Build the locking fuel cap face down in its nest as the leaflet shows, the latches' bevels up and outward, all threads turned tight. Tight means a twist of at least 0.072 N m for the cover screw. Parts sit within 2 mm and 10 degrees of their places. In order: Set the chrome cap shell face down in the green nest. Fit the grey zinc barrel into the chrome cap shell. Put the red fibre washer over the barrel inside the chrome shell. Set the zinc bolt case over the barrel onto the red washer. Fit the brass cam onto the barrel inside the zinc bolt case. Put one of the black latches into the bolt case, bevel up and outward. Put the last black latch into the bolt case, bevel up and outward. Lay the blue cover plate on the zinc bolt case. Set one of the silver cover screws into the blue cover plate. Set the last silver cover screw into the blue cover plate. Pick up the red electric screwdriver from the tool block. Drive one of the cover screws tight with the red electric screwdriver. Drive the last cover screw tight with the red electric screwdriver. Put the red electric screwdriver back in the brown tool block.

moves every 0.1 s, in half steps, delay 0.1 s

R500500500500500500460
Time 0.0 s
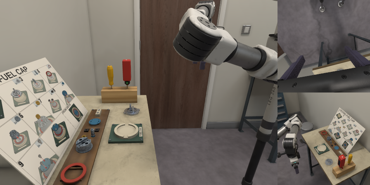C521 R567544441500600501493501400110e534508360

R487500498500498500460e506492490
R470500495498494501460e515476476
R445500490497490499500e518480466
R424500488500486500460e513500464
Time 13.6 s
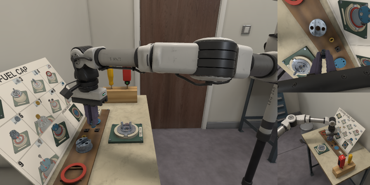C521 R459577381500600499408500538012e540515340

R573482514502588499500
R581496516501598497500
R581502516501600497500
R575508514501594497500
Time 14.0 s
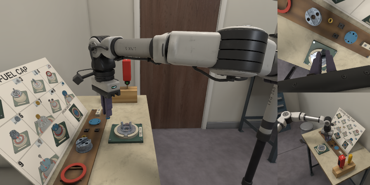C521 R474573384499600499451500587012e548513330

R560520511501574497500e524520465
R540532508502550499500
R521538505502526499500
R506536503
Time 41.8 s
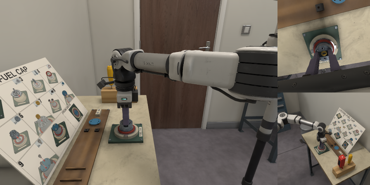C521 R486583386499600500498500600023e552520323

R500494500
R500488500
R500490500
hold
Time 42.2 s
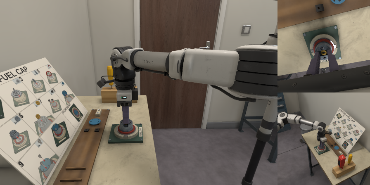C521 R486581386500600500498500600022e552519323

hold
R491486500500510500503
R479474502499524498500
R457478505499548498500
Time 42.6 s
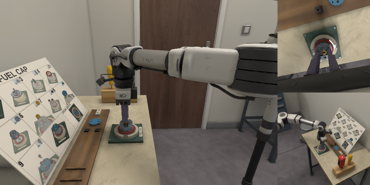C521 R484578386500600500506500600022e551519325

R437488509500572500500
R421496510500588500500
R415500511500598500500
R413502510500604500500
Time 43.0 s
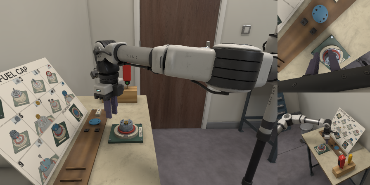C521 R468577388500600500563500578025e542521336

R413504510500602500500
R419514509501594502500
R428528509501584502500
R448542505501560502500
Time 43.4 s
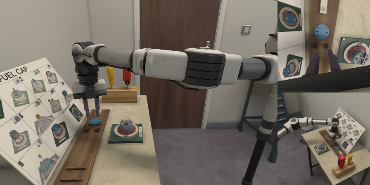C521 R451580390500600500598500519025e533525353

R470550502499536503500
R487544500499516503500
R496532500
R499516498500500500500
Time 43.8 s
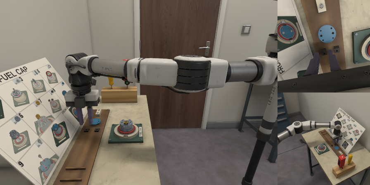C521 R447589390500600500600500502025e531530357

R500504500
hold
hold
R498510501
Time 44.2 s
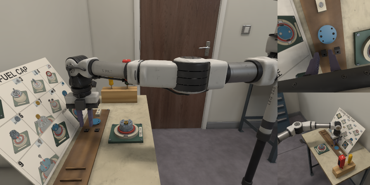C521 R447589390500600500600500502025e531530357

R498518501
R501520502
R501516502498500501485
hold
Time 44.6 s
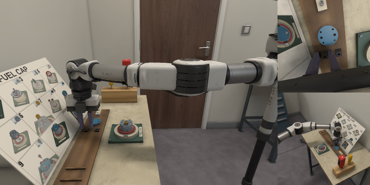C521 R447593391499600500600501502025e531532357

R500502500
hold
hold
hold
R500496500500500500494
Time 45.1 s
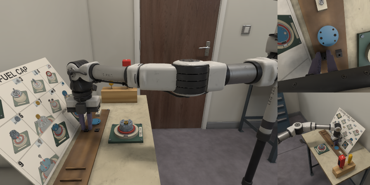C521 R447593391499600499600501502016e531532357

R500480500
R500460500500498500500
R506438499500488500500
R512424496500474500500
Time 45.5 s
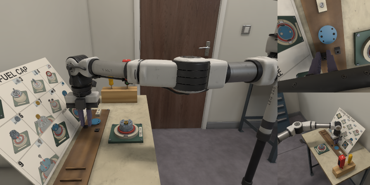C521 R448586390499600499600501506016e532528357

R521438493501450497500
R531464490500428496500
R539488488498410496500
R544496488498400496500
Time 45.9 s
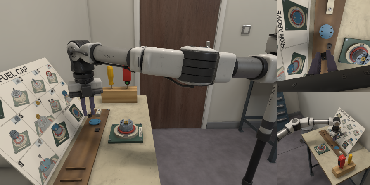C521 R454576389501600499585499553016e534523350

R547500486496396497500
R546500485496394497500
R546500485496392497500
R545500487495392496500
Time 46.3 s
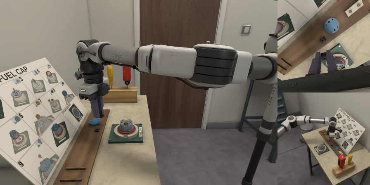C521 R464576385504600499522500598016e539520340

R545500487495394496500
R545500487494394497500
R547500486494394497500e523488467
R544500486491394496500e526492468
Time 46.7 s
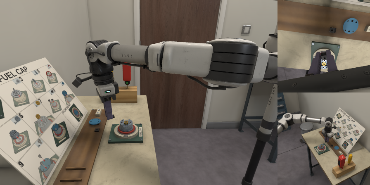C521 R474576383507600500446504584016e545517333

R544500486491396496500e525486471
R544500488491400496500
R539504488492412497500
R531508490494426497500
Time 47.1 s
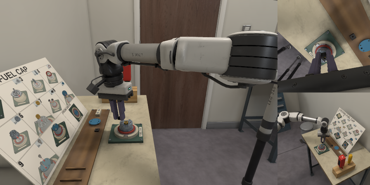C521 R483577380510600500404509527016e550514327

R521516493496446497500
R513520495496466497500
R506516499497486499500
R503510501
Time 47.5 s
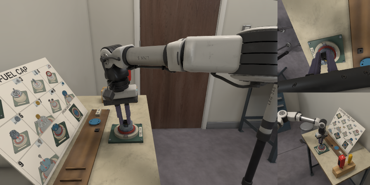C521 R486580379511599501401511499016e552513325

R500504500500500500500
hold
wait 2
R500502500
R500506500499500503500
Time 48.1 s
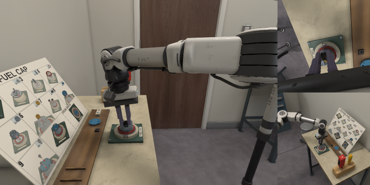C521 R486581379511599501401511499016e552514325

R502508499
R502506499
R500504500
R496502500
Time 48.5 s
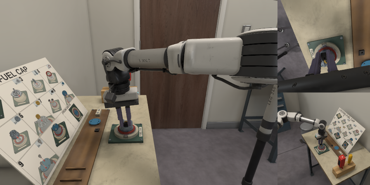C521 R486582379510600500401510499016e552514325

R496502500
R498502501500500504500
R500502500500500509500
R502502499498500510500
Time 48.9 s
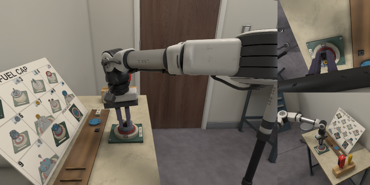C521 R486582379508600500400508499016e553514324

R502502499498500510500
R503502501500500509500
R500502500501500506500
R500502500
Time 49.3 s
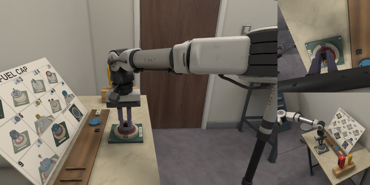C521 R486583379501600500400501499016e555513322

hold
hold
R500502500500500500510
R500502500500500500506
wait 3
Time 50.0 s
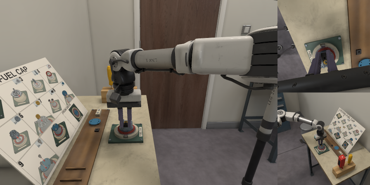C521 R486583379500600500400500498022e555513322

hold
R500498500
R500490500
R500486500
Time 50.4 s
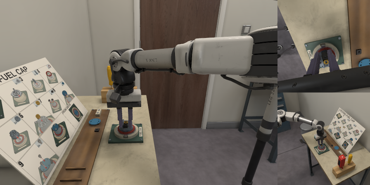C521 R486582379500600500400500499022e555512322

hold
hold
hold
R493488504
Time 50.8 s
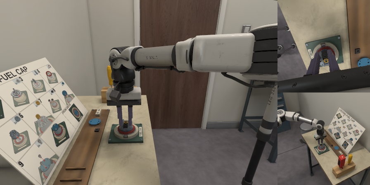C521 R486581379500600500400500498022e555512322

R481478508500500500503
R459480517
R436488525
R419496531
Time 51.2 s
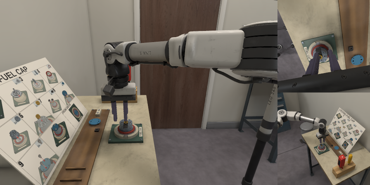C521 R478577382500600500400500498025e550512328

R412504535
R418518534
R432534529
R453544518
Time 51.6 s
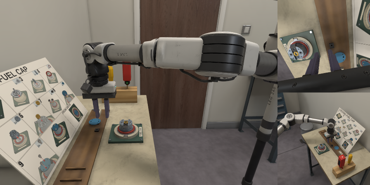C521 R461581389501600500400501498025e538517344

R473548510
R488540504499500503500
R496528500
R500514500
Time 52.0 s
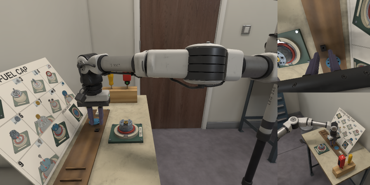C521 R457589391500600500400500499025e536522347

R500506500
hold
hold
R500508500
R500516500
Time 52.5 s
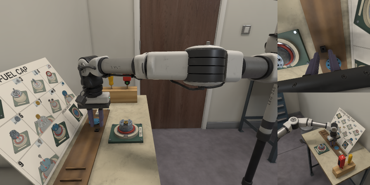C521 R457590391500600500400500499025e536523347

R500518500
R500514500
R500508500
hold
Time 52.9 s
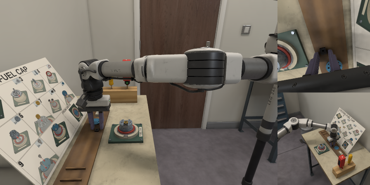C521 R457593391500600500400500498025e536524347

R500500500500502500485
hold
hold
hold
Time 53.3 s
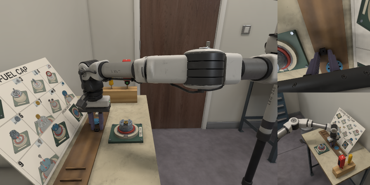C521 R457593391500600500400500499016e536524347

R500498500
R500484500500500500494
R500464500
R507442501
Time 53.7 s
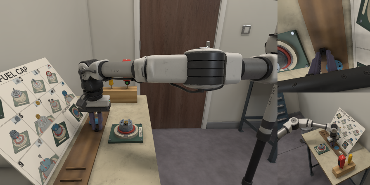C521 R457591391500600500400500499016e536522347

R518432500
R539440502500500496500
R561456504500500491500
R579478504499500489500
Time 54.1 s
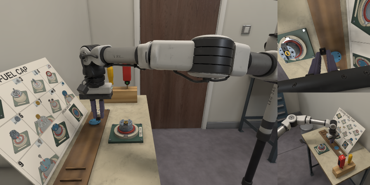C521 R463578391501600500400501499016e540514342

R589494505501500488500
R583504504501500488500e528498458
R570510504502500490500
R549518503501500493500
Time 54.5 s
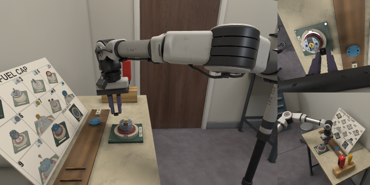C521 R481577392508600500400508499016e545513333

R528520501
R512518501
R503510501
hold
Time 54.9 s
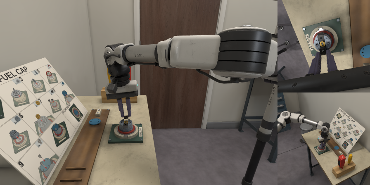C521 R486580392511599500401511499016e546514332

hold
R500500500
R500504500
R500508500
R498508501
